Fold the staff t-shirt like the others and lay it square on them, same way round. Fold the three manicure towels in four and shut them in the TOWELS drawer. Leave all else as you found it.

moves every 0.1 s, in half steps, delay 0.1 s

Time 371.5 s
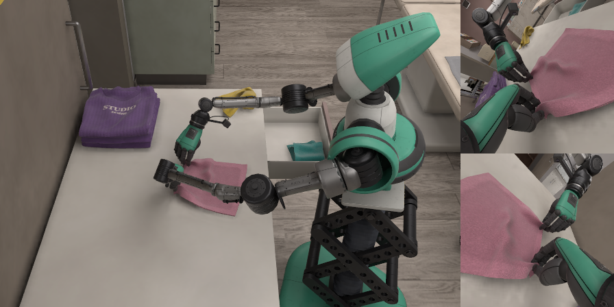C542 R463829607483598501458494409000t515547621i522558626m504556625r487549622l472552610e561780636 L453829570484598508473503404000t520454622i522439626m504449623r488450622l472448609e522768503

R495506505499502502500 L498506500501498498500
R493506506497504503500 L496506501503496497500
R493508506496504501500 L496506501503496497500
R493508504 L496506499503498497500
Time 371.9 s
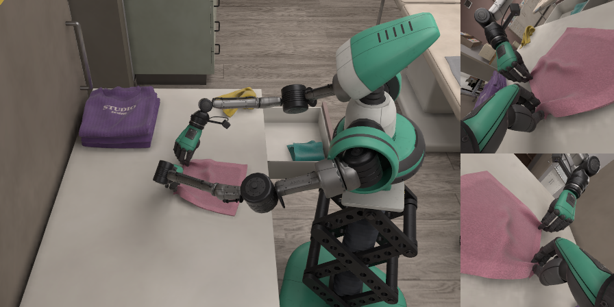C542 R462830607481598500457492410000t515547621i522558626m504556625r487549622l472552610e561780636 L452830570485598509474505404000t520454622i522439626m504449623r488450622l472448609e522768505

R493508506498502500500 L498506500503498497500
R495504505498502500500 L498504500502498500500
hold
hold
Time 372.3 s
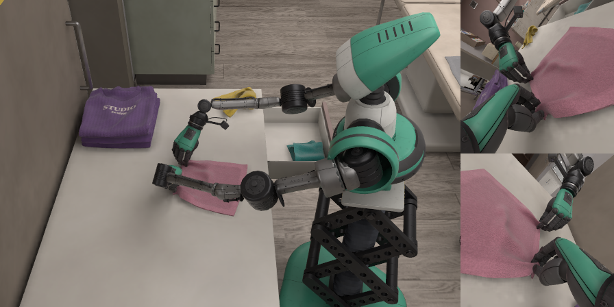C542 R460831608481598498456490411000t515547621i522558626m504556625r487549622l472552610e559779634 L452831570487599511476507403000t520454622i522439626m504449623r488450622l472448609e522768507

R499502502t505529482i497475488m500488494 L500500498
R499502504500502500500t503517491i498484493m500495497r500507501l499506501 L497500497500498500500t499481490i498518493m500500499r499494501l499494501
R498502507500504500500t501492501i498503498m500509499r500515501l499514501 L495500495t496507500i499500498m500486501r499483501l499485501
R498502509t500473504i498515499m501517500r500524500l499521500 L495500495500496502500t495526503i499488499m500480502r500478501l500477500
